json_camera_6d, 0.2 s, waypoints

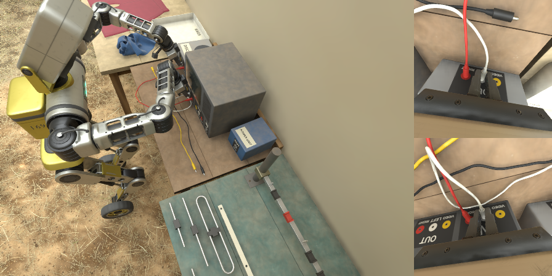R -109 -228 1148, 32 33 89, -38 -81 44, 10. L -159 -423 1256, 32 36 88, -32 -83 45, 10. Base. Camera 1732, 7 -50 -86
{"right": {"position": [-0.109, -0.228, 1.148], "rotation": [-0.865, 0.484, 0.134, -0.385, -0.810, 0.443], "gripper": 0.010}, "left": {"position": [-0.159, -0.423, 1.256], "rotation": [-0.891, 0.429, 0.148, -0.324, -0.830, 0.454], "gripper": 0.010}, "base": [0.000, 0.000, 0.000]}

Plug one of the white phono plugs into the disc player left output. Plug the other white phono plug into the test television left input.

{"right": {"position": [-0.109, -0.228, 1.148], "rotation": [-0.859, 0.490, 0.150, -0.385, -0.811, 0.441], "gripper": 0.022}, "left": {"position": [-0.159, -0.423, 1.257], "rotation": [-0.886, 0.434, 0.160, -0.324, -0.829, 0.456], "gripper": 0.022}, "base": [0.001, 0.000, 0.000]}
